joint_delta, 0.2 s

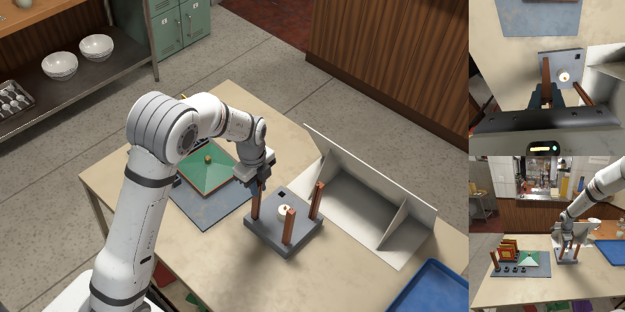R joints -4 27 111 -13 41 113, 562 3 200, 5 -14 -99, 99 -15 8, 17. Torso joints 557. Base. Camera -85 -384 1207, 53 38 -76, 59 -81 1

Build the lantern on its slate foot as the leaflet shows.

R501500502498500501483 B500500500
